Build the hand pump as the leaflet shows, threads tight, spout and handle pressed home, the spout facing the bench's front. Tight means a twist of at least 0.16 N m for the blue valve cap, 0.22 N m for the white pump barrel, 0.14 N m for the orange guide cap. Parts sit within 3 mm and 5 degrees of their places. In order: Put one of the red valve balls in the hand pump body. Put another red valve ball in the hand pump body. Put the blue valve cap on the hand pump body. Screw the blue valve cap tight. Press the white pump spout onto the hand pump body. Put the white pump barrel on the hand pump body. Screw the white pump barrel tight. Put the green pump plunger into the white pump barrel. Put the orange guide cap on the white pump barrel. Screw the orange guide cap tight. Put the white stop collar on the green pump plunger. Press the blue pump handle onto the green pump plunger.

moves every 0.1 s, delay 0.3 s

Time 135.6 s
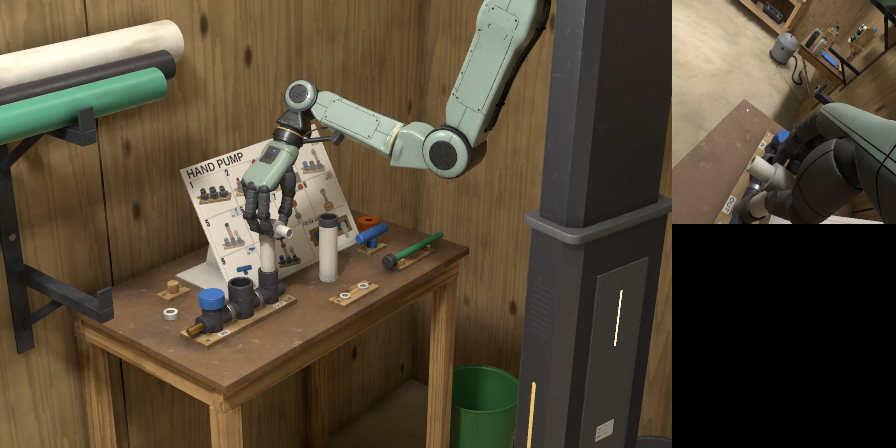C524 R467709728500600501434501425028t519531648i531579650m508579650r486552567e555661708

hold
hold
hold
R501504500
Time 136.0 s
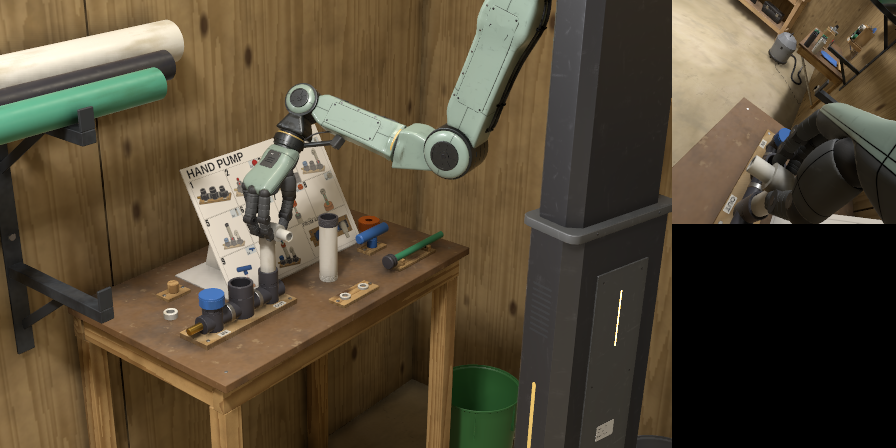C524 R467710728500600501434501425028t519531648i531579650m508579650r486552567e555661708

R500508500
R500510500
R500510500
R500510500
R500508500
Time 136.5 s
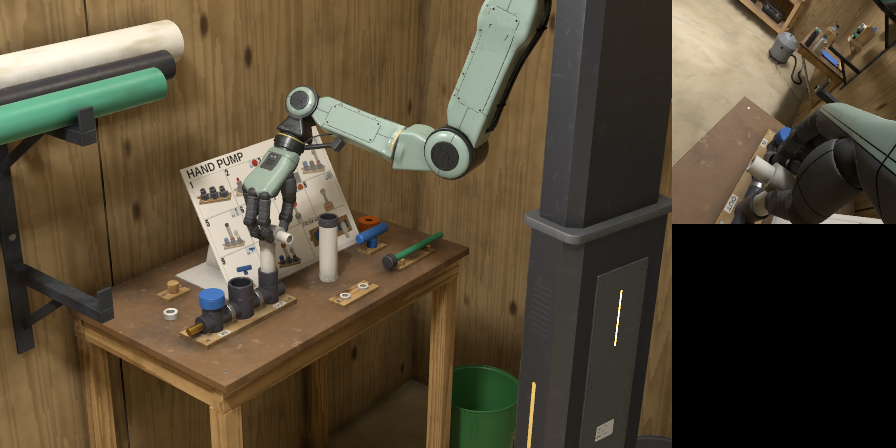C524 R467712728500600501434501425028t519531648i531579650m508579650r486552567e556661708

R500510500
R500513501
R500514501t504538486i498480493m499482493
R500515501t504541484i497478492m499480492
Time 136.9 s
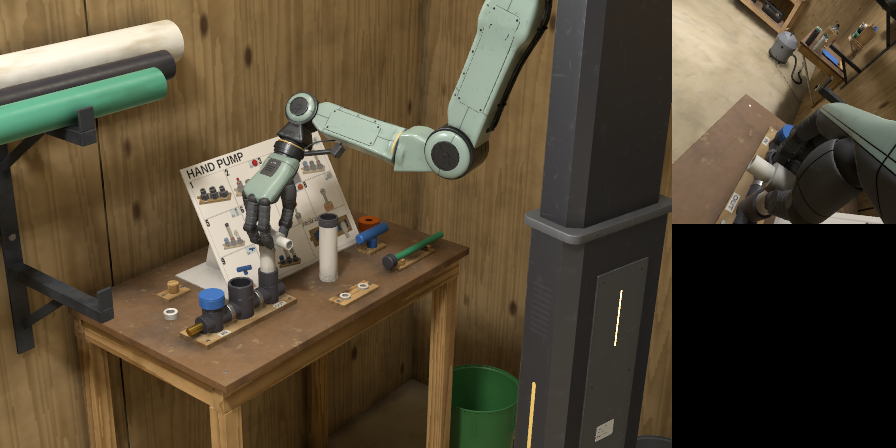C524 R467715728500600501434501425028t520531648i531579650m508579650r486552567e556661708

Rt504544482i497477492m499479491
Rt505545481i497476492
Rt505546480i497476491m498478490
hold
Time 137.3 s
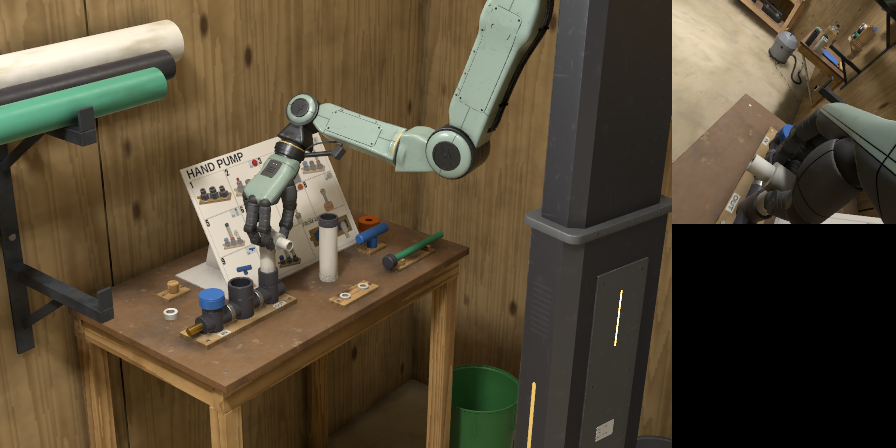C524 R467715728499600501434500425028t520531648i531578650m508578649r486552567e555661708

hold
R501512501
R500509501t505545481i496476492m500479491
R500505501
R501501501t505544482i497477492
R501499500t504543483i497477492m498480492
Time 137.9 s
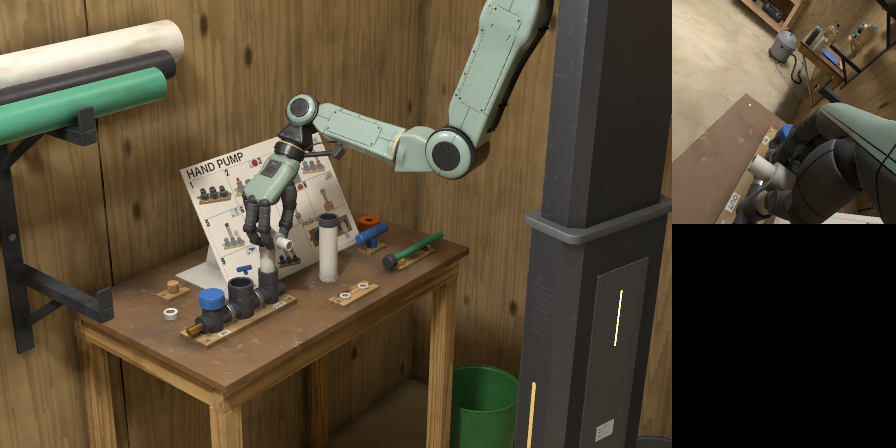C524 R467715728499600501434501425028t520531648i531578650m507578649r486552567e555661708

R501498500t504541484i497478493
R501497500t504540485i497479493m498481492
Rt504538486
Rt504537486i497480493m500482492
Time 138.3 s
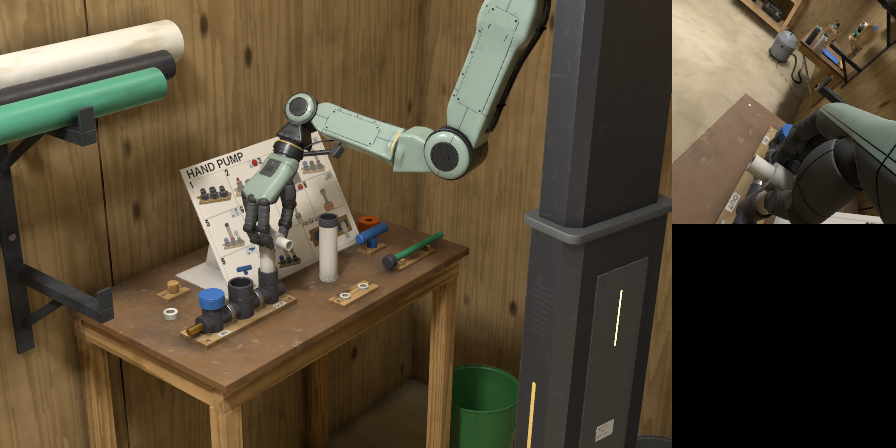C524 R467715728500600501433501425028t520531648i531579650m508579649r486552567e556661708

Rt504536487
Rt502528492i498485496m500486495
R501498500t501510498i500495499m499495499
R501499500t499500500i501500500m499500500
Rt500499500i500501500m499500500
Rm499501500
R500498500t500500499i500501499m500501499
R500496500t500498499i500502499m500502499
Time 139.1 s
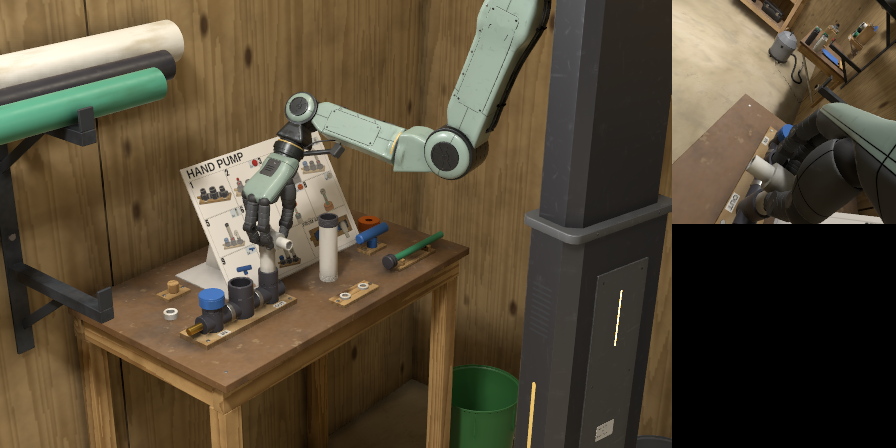C524 R467715728500600501433501425032t520529649i532580651m508580650r486552567e556661708

R500490500t500494499i500506499m500506499r500499504
R500484500t500492500i499509500m500509500r500499506
R500479500t500495500i499507500r500499506
R500478500t500498501m501503501r500499506
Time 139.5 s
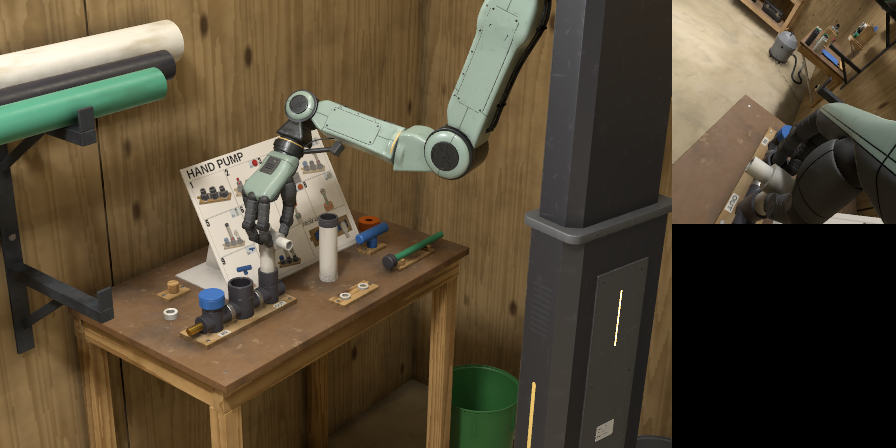C524 R467713728500600501434501425035t520528648i532582650m508582649r486552567e556661708

R500483499i500500501m501500500r500499506
R500490499i500499500r500498505
R500495500
Rt500501500
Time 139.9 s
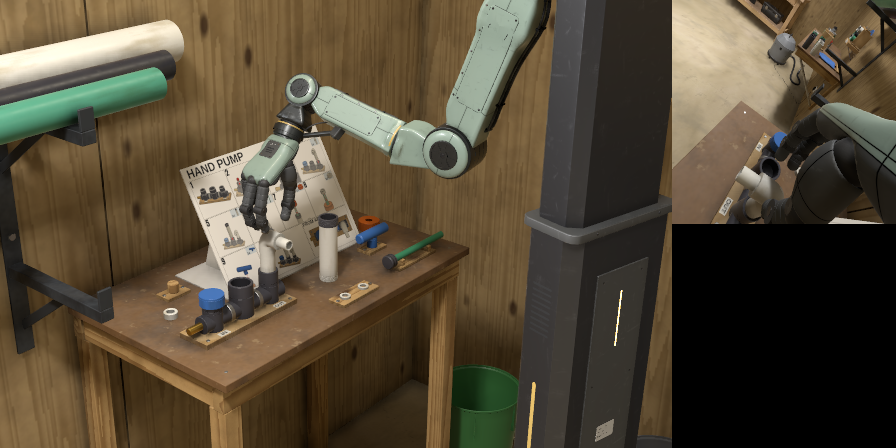C524 R467704728500600501433501425049t520522648i531590650m508590650r486550575e555661708

Rr500500501
hold
R501500501t500499500i500502500m500502500
R503498504t500498500
R506495509501501500500i500502500
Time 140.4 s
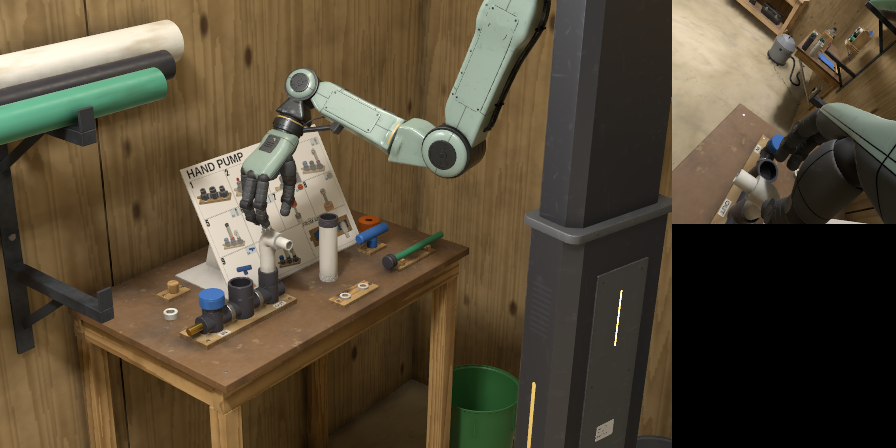C524 R467702728500600501434501425048t520522649i531589650m508589650r486548579e554661708

R513493518501503500500
R521493527501504500500
R528496534501504500500
R531502538501505500500
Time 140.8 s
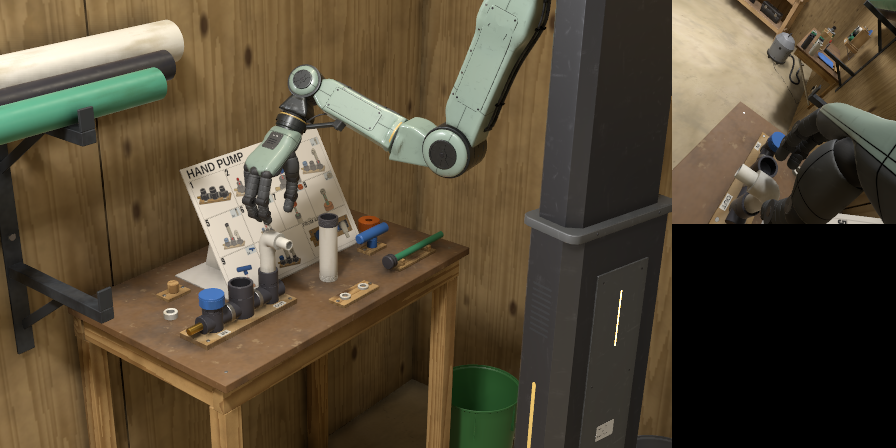C524 R469701731500600502433502426051t519521649i531591650m508591650r486548580e555661709

R532508539501505500500
R531513539500505500500
R528515535499505499500
R523515529498504499500
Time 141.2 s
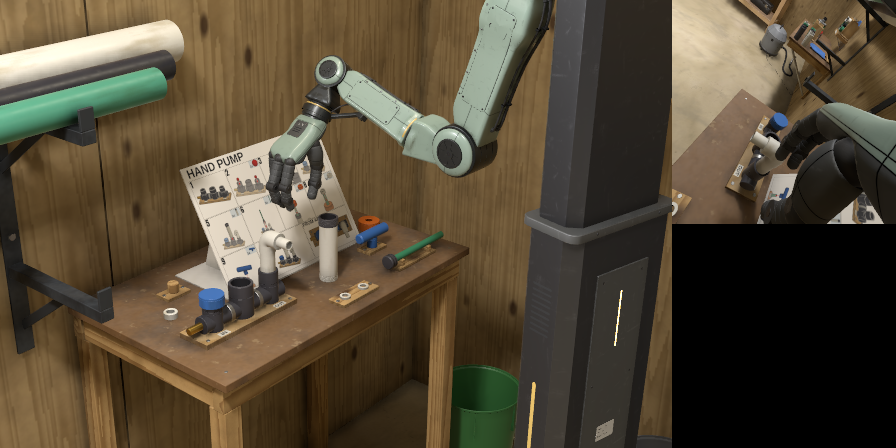C524 R481700746499600503427501431051t519521649i531591650m508591650r486548580e560662711

R515512520499503499500
R508508512500502499500
R503503505
hold
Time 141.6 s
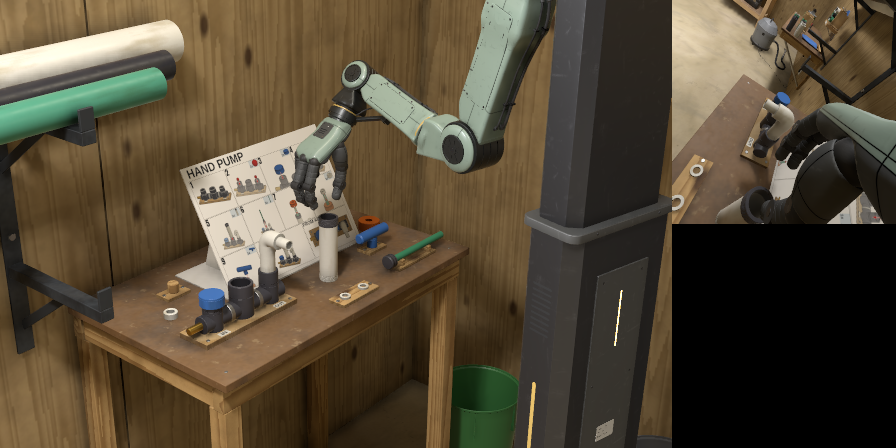C524 R493706761499600500423500436051t519521649i531591650m508591650r486548580e564661715

R500500500
hold
R500501500
R500504500
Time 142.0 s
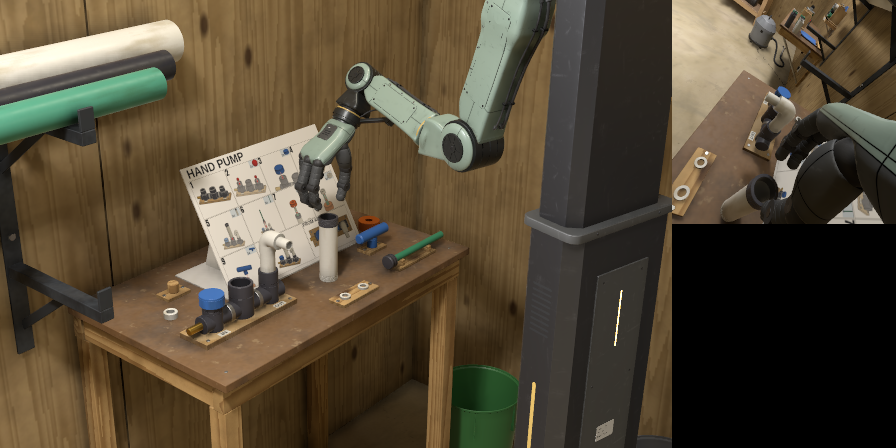C524 R494708763500600500422500437051t519521649i531591650m508591650r486548580e564661716

R500508500
R500514500499500500500
R500518500
R500518500
R500515500
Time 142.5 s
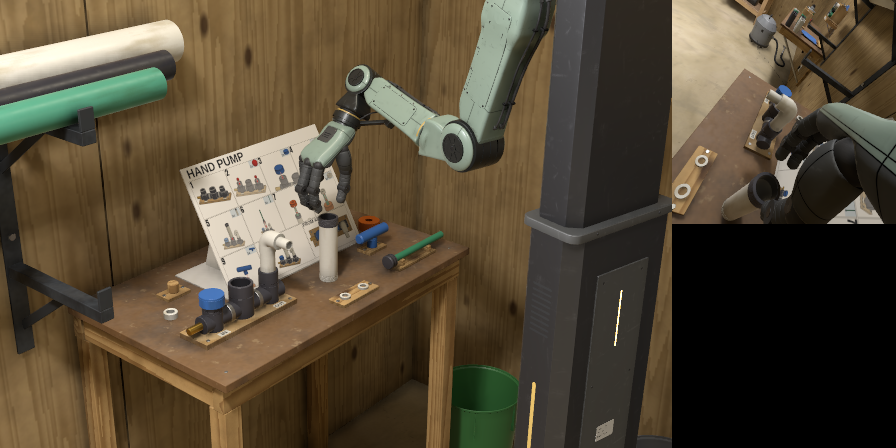C524 R494710763500600501422500437051t519521649i531591650m508591650r486548580e564661716

R500510500
R500505500
hold
hold
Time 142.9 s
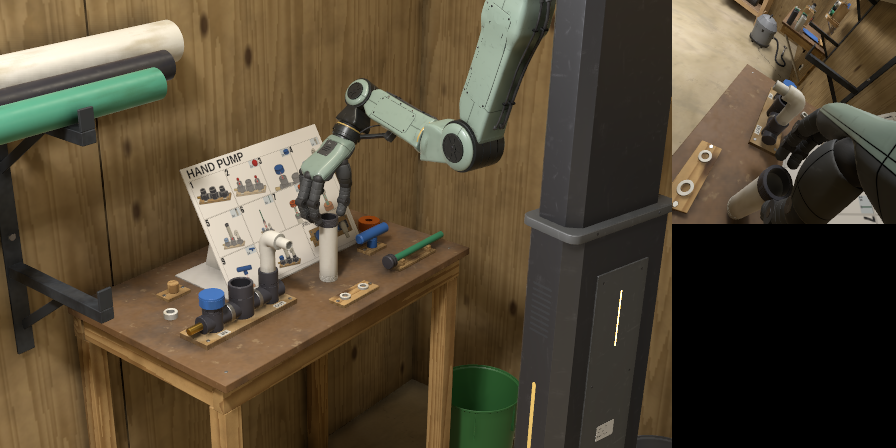C524 R494717763500600499422500437051t519521649i531591650m508591650r486548580e564661716

hold
R500500499500499500500t500504500i500497500m500497500
Rt500506500i500495500m500495500
R500500500500500500500
R501501500500501500500t500505500i500496500m500495500
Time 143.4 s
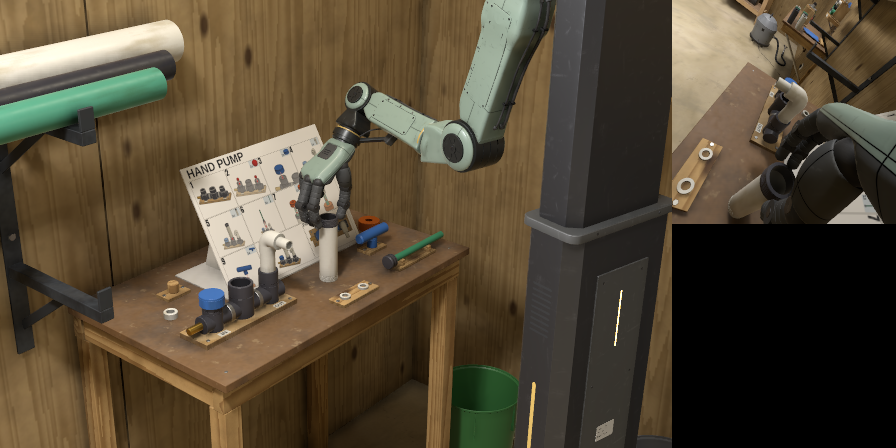C524 R494719763500600500422500437051t519521649i531591650m508591650r486548580e564661716

Rt500504500i500496500m500495500
Rt500504500i500496500m500495500
Rt500499500i500496500m500501500
Rt500507499i500499500m500498499
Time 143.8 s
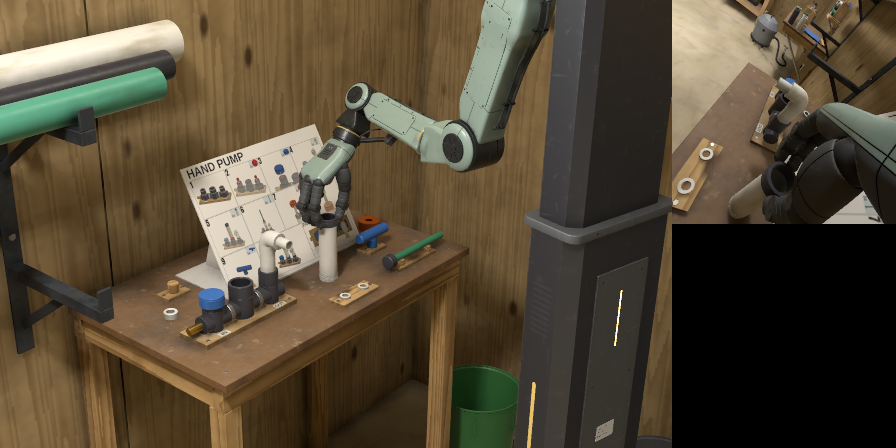C524 R494719763500600500422500437041t520526649i531586650m508586650r486548580e564661716

Rt501519495i499494498m499492497r500500497
Rt502529492i498489497m499487496r500500496
R500499500t502522495i499490498m499489497
R499495500t502520495i499489498r500500497
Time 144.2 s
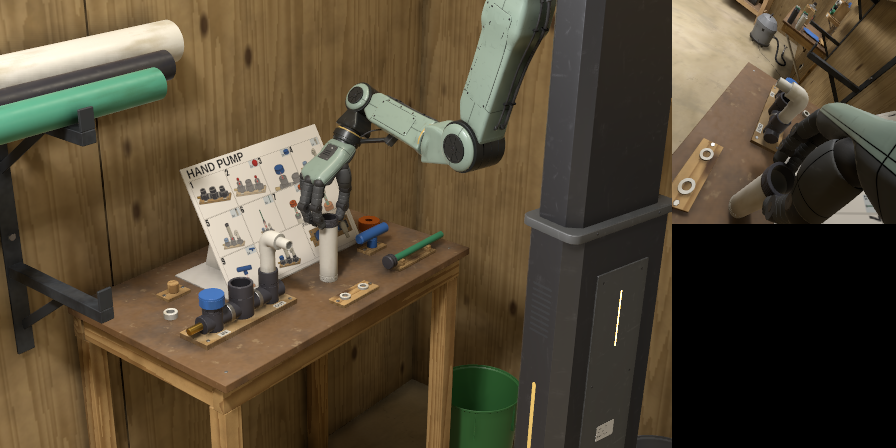C524 R495719763500600500422500437039t519526649i531583650m508585650r486548580e564661716

R498487499501499501500r500500497
R494480497502499502500r500500497
R486474493503498504500r500501497
R476470490504497506500t502522494m500488496r500501497
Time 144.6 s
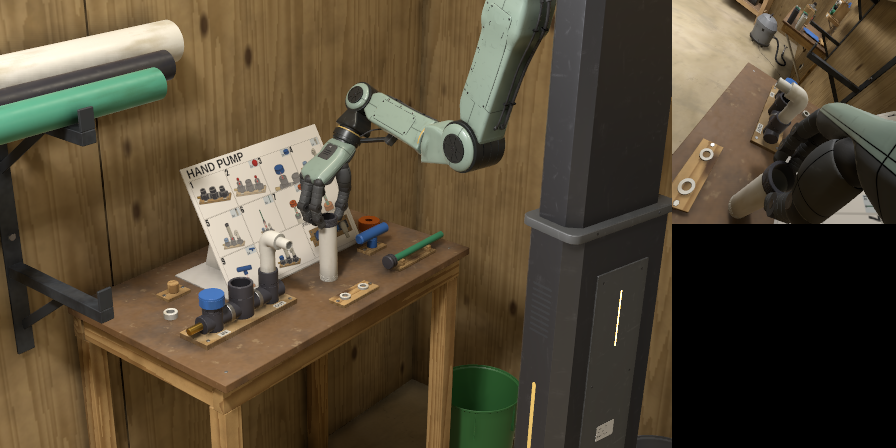C524 R494718763500600500422500437035t519530649i531584650m508584650r486549576e564661716

R468472486504495506500t502525493i498487497m500487496r500501497
R462475484504494506500t503528491i498486496m500485495r500501497
R459477483503494504500t503529491i498485496r500501497
R460479481502493502500r500501498
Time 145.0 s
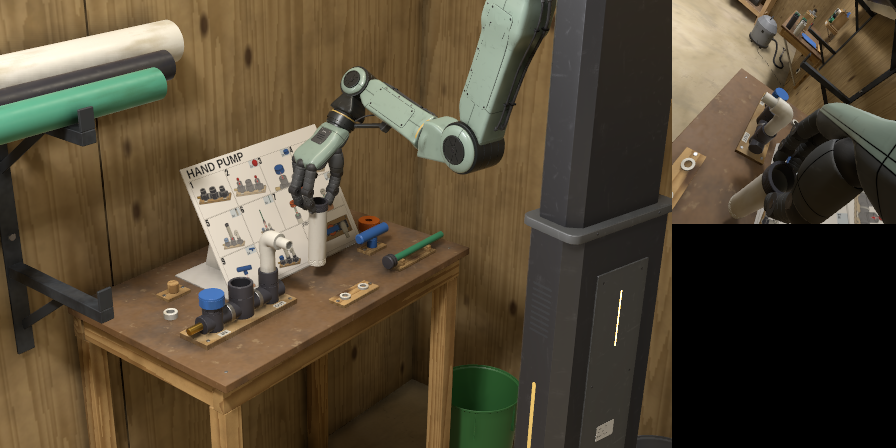C524 R488707760494600504424498435035t520530649i531584650m508584650r486549572e564662715

R460480478502492501500r500501499
R461482475501492500500
R464485470499492498500
R467488466498491497500
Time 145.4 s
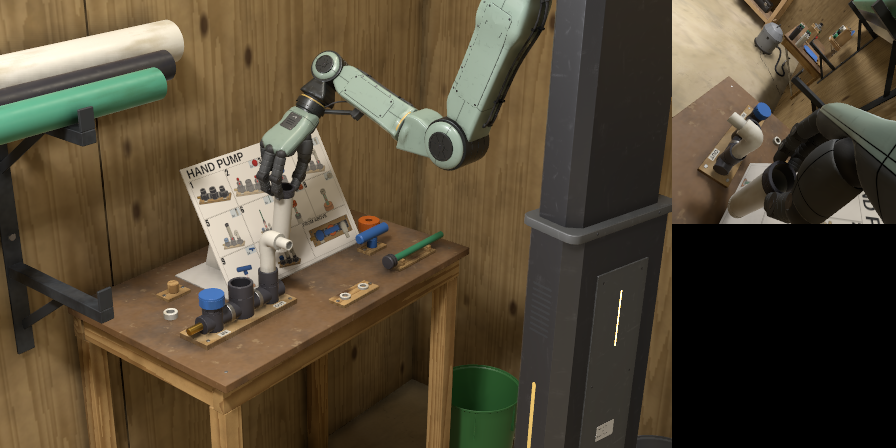C524 R470697753488599509431498427035t520530649i531583650m508584650r486551568e555659716

R474493461498490496500
R482499457497490495500
R492506458496490495500
R499511462496491495500
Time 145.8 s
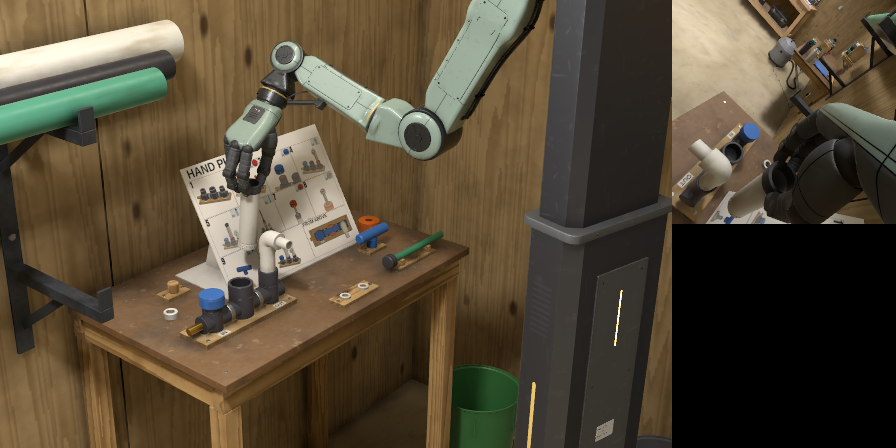C524 R453690739490599507442500419035t520530649i531583650m508584650r486551568e542654717

R503511473497494496500
R503509485497496497500
R502505494
hold
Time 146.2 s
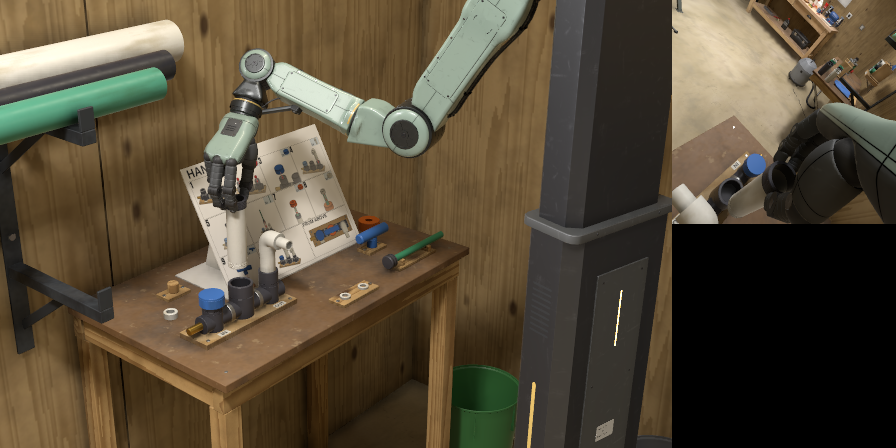C524 R449692721498600502455501411035t520530649i531583650m508584650r486551568e536652713

hold
hold
R500500500500500501500
R501502501
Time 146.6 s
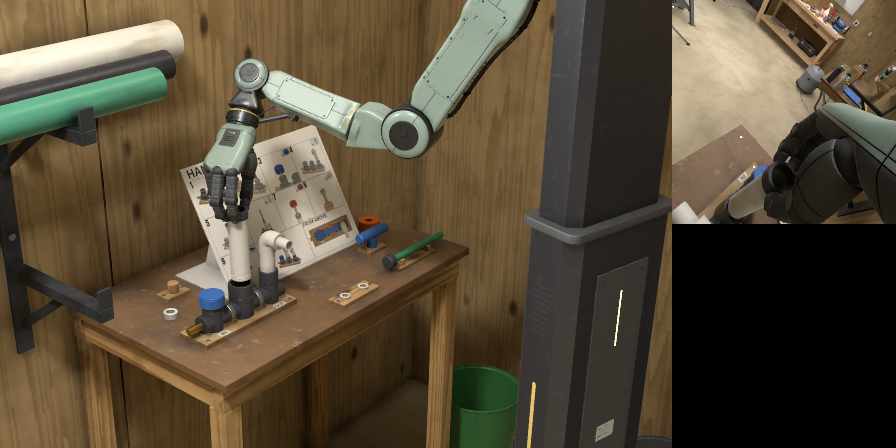C524 R450695716501600499458500409035t520530649i531583650m508584650r486551568e535652712

R501503502499500501500
R501504501499500501500
R501505501
R500505500
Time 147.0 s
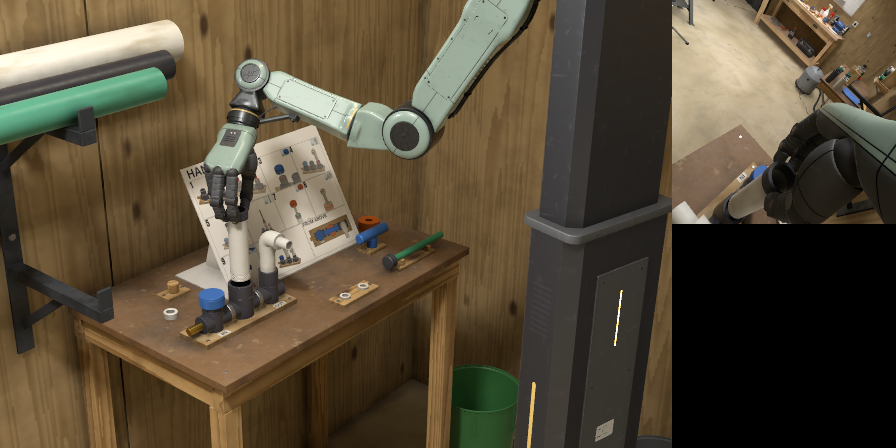C524 R450695717500600499458499409035t520530649i531583650m508584650r486551568e536652712

R500505500
R500506500
R500505500
R500503500
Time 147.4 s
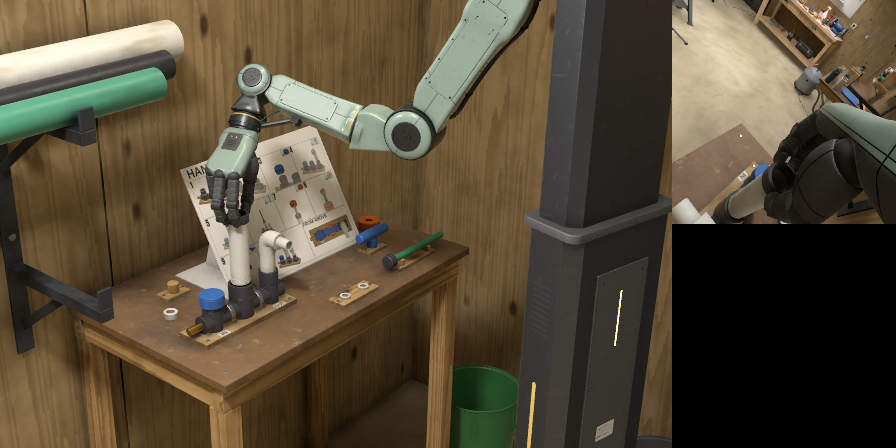C524 R450697717499600498458498409035t520530649i531583650m508584650r486551568e536653712

hold
hold
hold
R500501500
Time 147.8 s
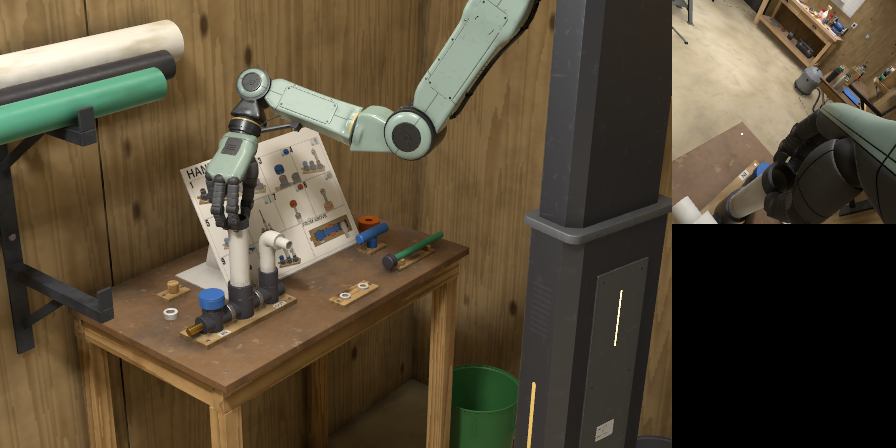C524 R450700717499600498458498409035t520530649i531583650m508584650r486551568e536653712

R500503500
R500505500501500500500
R500506500501500499500
R500505499501500499500
R500503500501501500500
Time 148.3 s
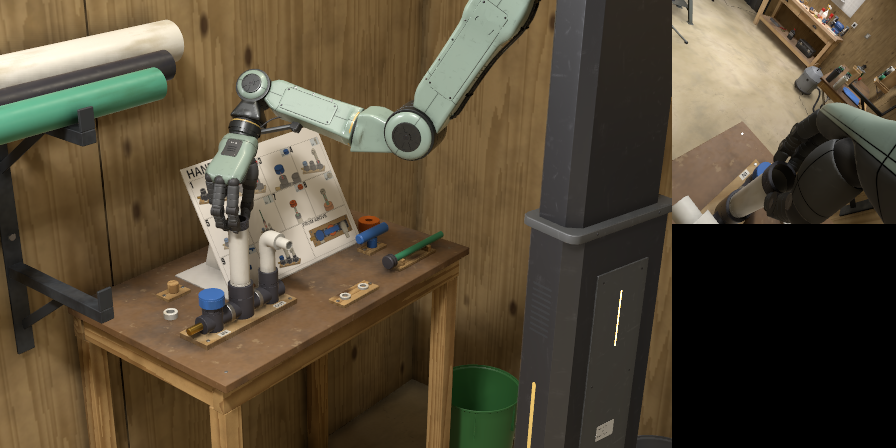C524 R450700717499600498458498409035t520530649i531583650m508584650r486551568e536653712

R500502500500505500500
R500502500500512500500
R500502499501524500500
R500502499501534500500
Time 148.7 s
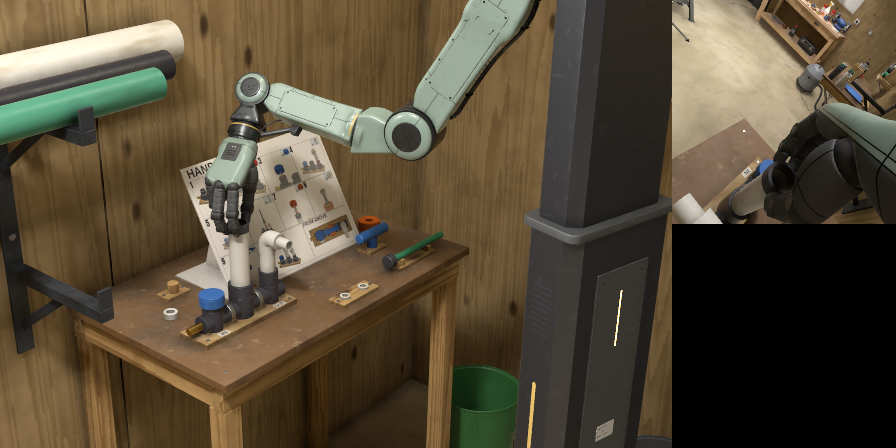C524 R450702717500600500457500410035t520530649i531583650m508583650r486551568e536653712

R501502499500538500500
R500502499500538500500
R500502500500536500500
R500502499500535500500
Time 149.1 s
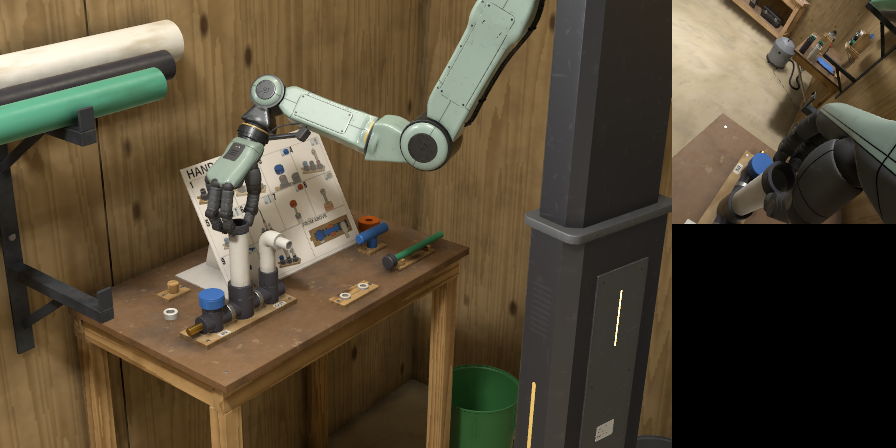C524 R450702717500600500430500429035t520529649i531583650m508583650r486551568e545658707

R500502499501533500500
R500502499501531500500
R500502499500531500500
R500501500500530500500
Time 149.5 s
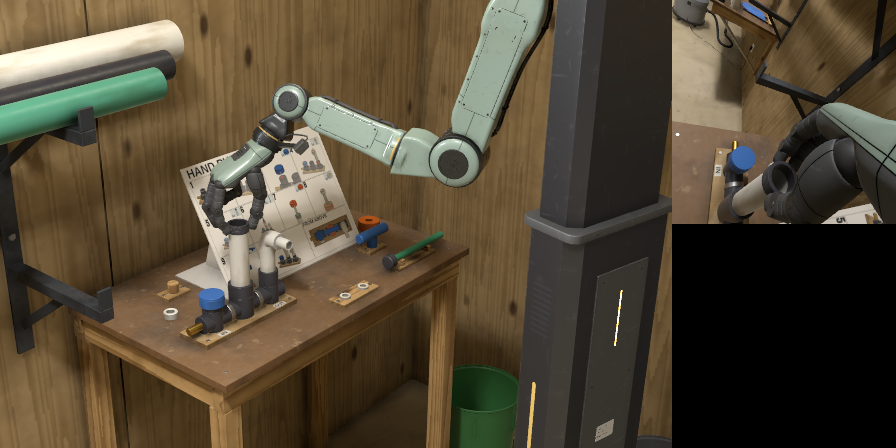C524 R450702717500600499403500477035t519529649i531583650m508583650r486551568e557663700

R500501500501530500500
R500501499501531500500
R500501499500531500500
R500501500500531499500
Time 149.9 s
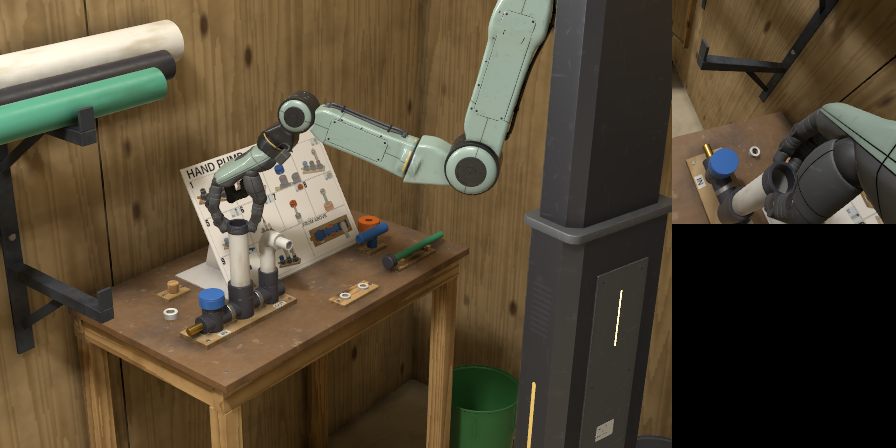C524 R450702717500600499403500523035t519529649i531583650m508583650r486551568e562664696

R500501500500532499500
R500501499500534500500
R500501499500536499500
R499501500500538499500
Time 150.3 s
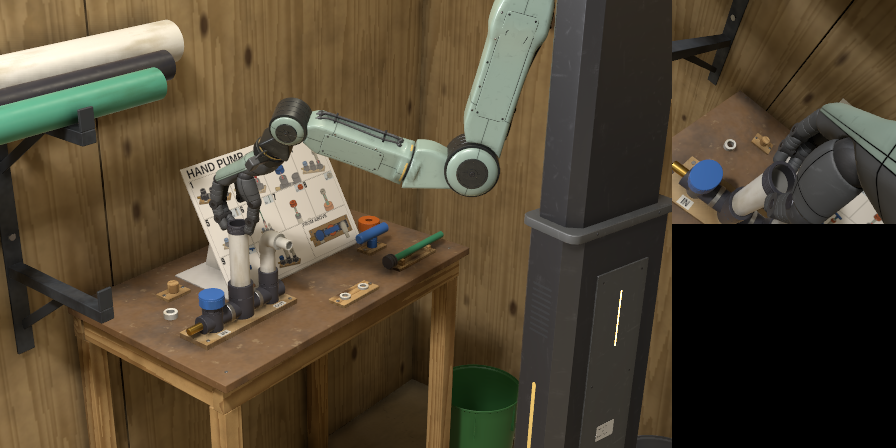C524 R450702716500600500425500566035t519529649i531583650m508583650r486551568e560664693

R499501500500539499500
R500501500500538499500
R500501500500532499500
R500501500499525499500
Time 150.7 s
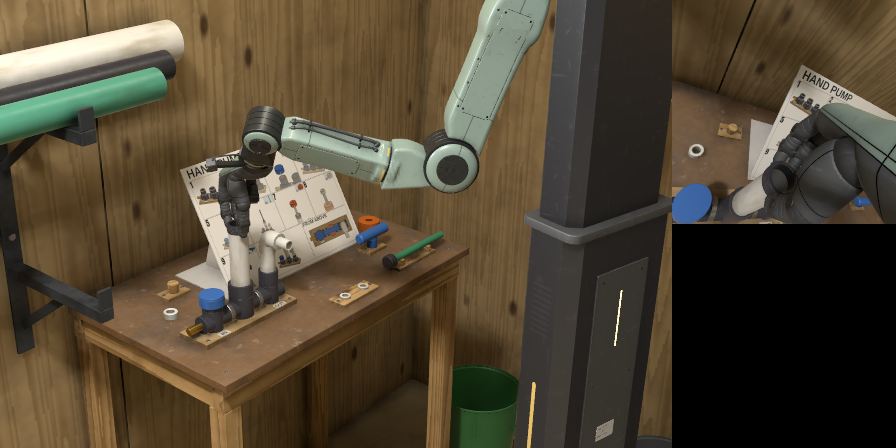C524 R450703716499600500471500596034t519529649i531583650m508583650r486551568e548660690

R500500500499515500500
hold
hold
Rt503527492i498487496m500487495
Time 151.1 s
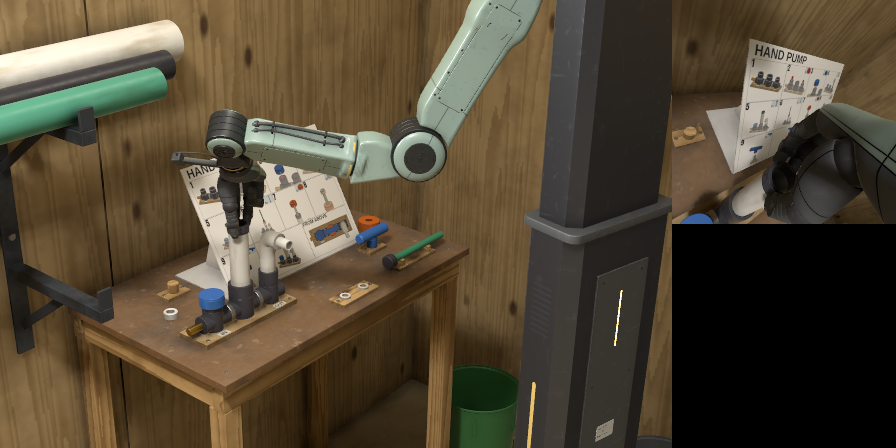C524 R450703716500600500520500598034t519529649i531583650m508583650r486551568e534654689

R500501500t501512497i499494498m500494498
R500501500500498499500t500499500i500500501m500500501
R500500500500496500500i500501500m500501500
R500500499500491500500
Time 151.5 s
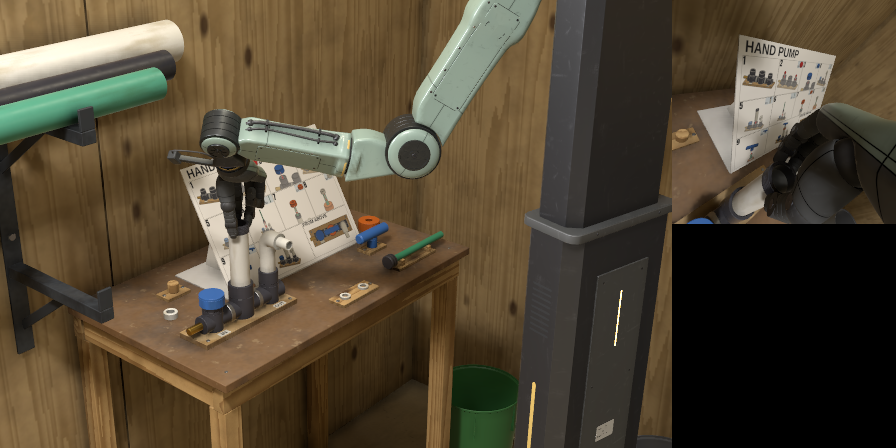C524 R450703716499600500524500597035t519529649i531583649m508583649r486551568e532653689

R500501499500483500500t499500500i500501500m500501500
R500500500499472500500t499499500i500501500m500502500
R501500500499462500500t500496500i500504500m500504500
R501500500500460501500t500496500m500504500
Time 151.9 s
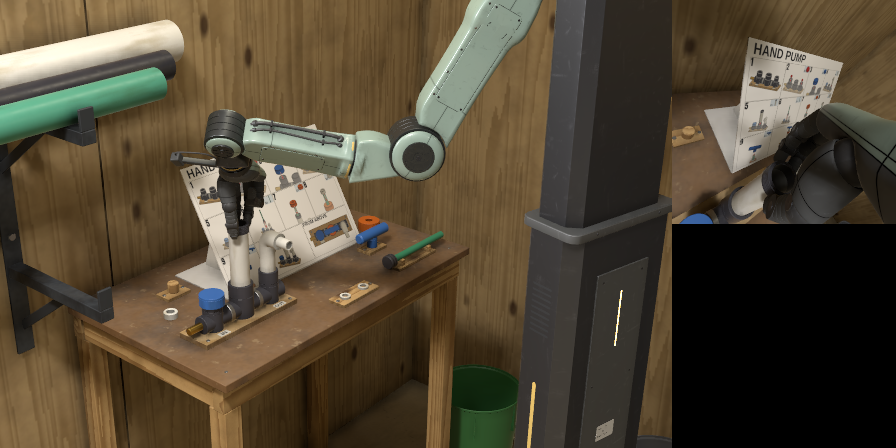C524 R450703716500600500513500599039t519527649i531585650m508585650r486551568e534654689

R501500501500462501500t500497500i500502500m500502500
R500500501500464501500m500499500r500498505
R500500501500466501500i500499500m500499500r500497508
R500500501500467501500r500497508
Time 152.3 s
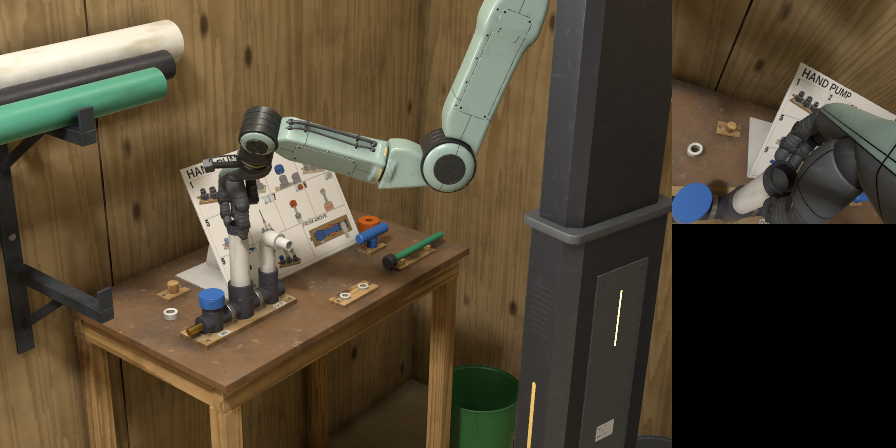C524 R450703716501600500459500591046t519524649i531589650m508590650r486551568e549661691

R500500501500468501500r500499506
R500499501499469501500r500500504
R500499500499470500500t501500500
R500500500500471500500r500500502
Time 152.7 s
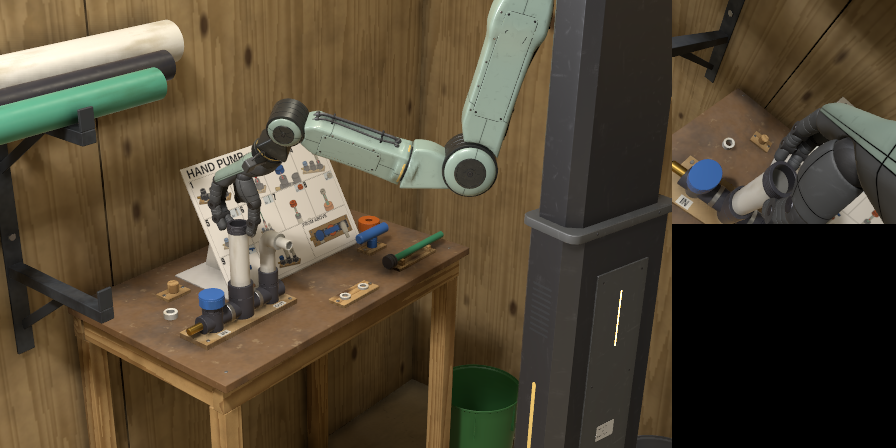C524 R450703716500600501418500558046t519523649i531588650m508589650r486548576e560664693

R499500501499471501500
R499500501499470500500
R500500501500469500500
R500500501500468500500
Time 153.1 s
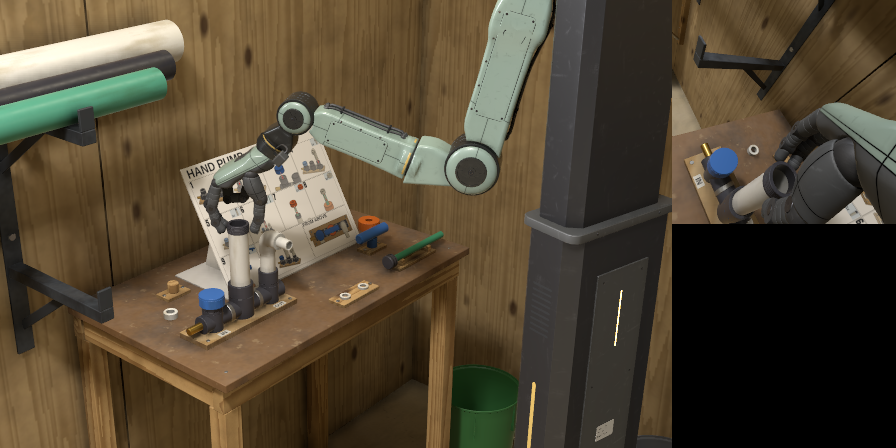C524 R450703716500600501401500515046t520523649i531588650m508589650r486548579e562664696

R500500501499467500500
R500500500499465499500
R500500500500464499500
R500500500500462499500
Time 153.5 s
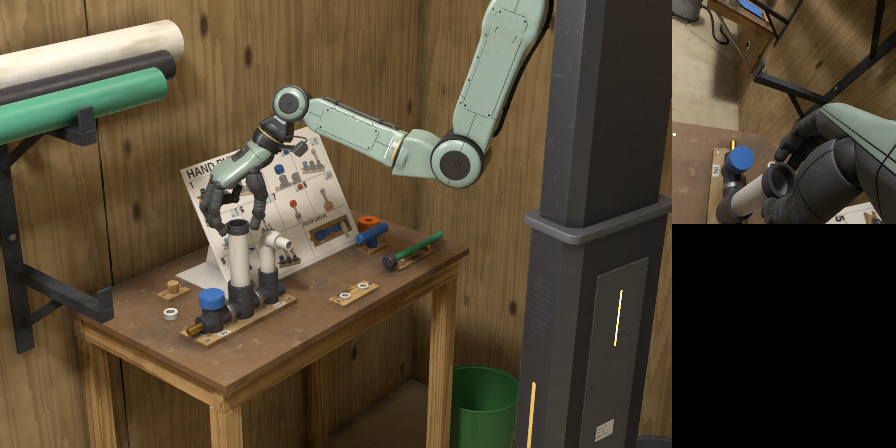C524 R450703716499600501406500467046t520523649i531588650m508589650r486548580e557662700

R500500500500459499500
R500499500499457499500
R500499500499456499500
R500499500500461499500
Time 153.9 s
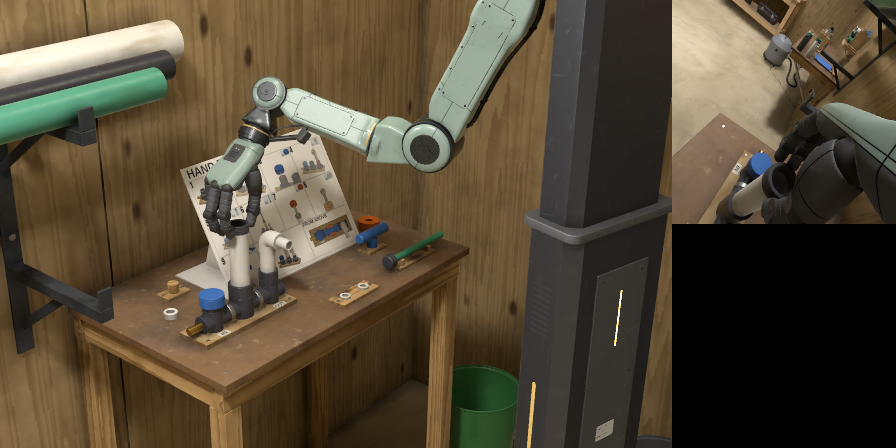C524 R450703716499600501439500420046t520523649i531588650m508589650r486548580e544657708

R500499500500470499500
R501499500500482499500
hold
hold
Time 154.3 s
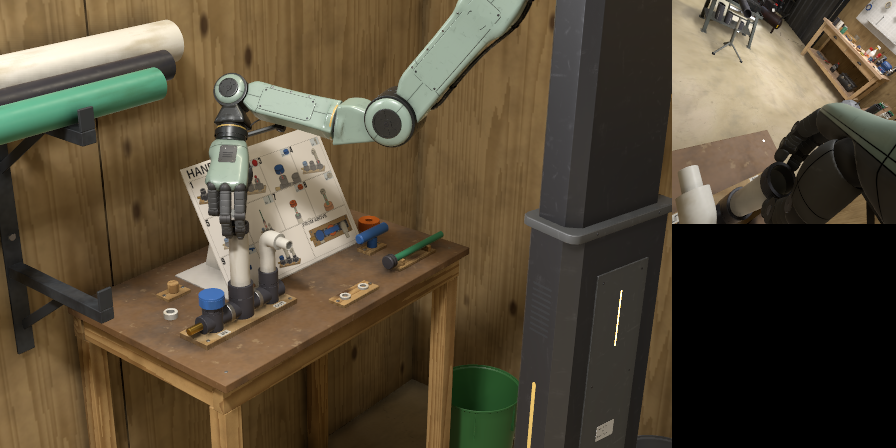C524 R450703716499600500497500400046t520523649i531588650m508589650r486548580e527647714

hold
R500500500t500501500
Rt500504500i500497500m500496500
R500501500t500505500i500496500m500495500
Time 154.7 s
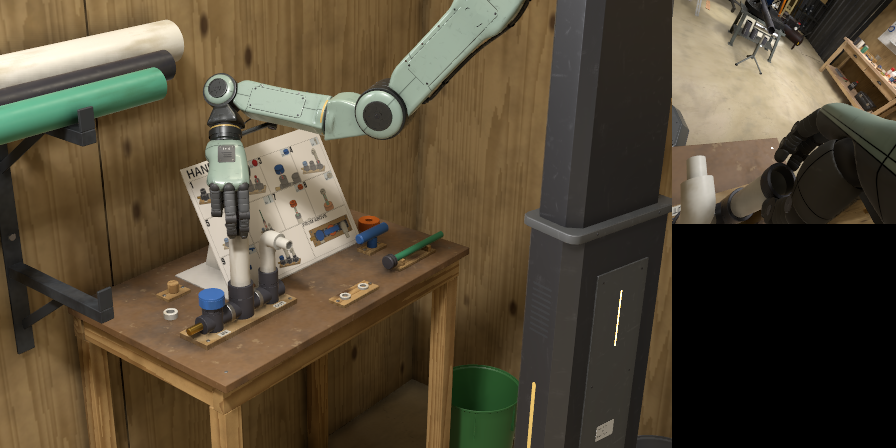C524 R450702716500600500507500400046t520523649i531588650m508589650r486548580e522643715

R500501500500501500500t499500500i500496500m500495500
R500500500500503500500t500501500i500499500m500499500
R500500499500509500500t501514497i499495499m500495498r500501499
R500500500500517500500t503535489i498485496m499485494r500500497
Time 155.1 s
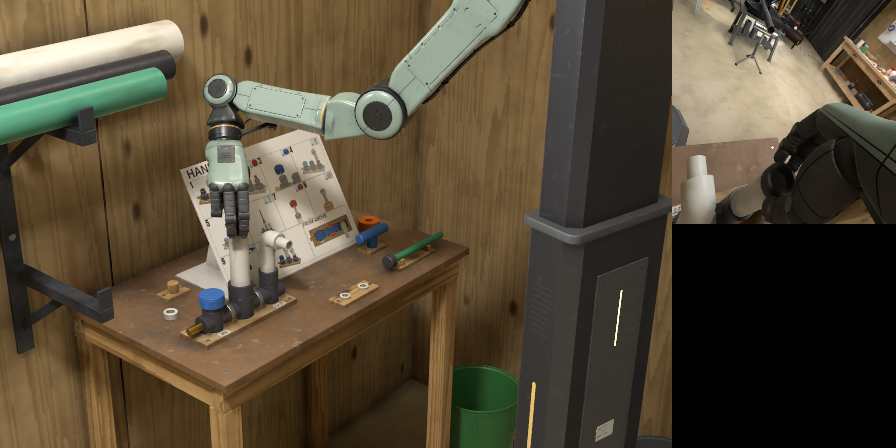C524 R450703716500600500506500400041t520525649i531585650m508585650r486548580e522643715

R501500500500526500500t506552478i497476492m499477490r500500496
R501500499500533500500t507551478i497476492m499477490
R501500498500536500500t507549479i497475492r500500496
R500500498500538501500t507544482i497477493m500479492
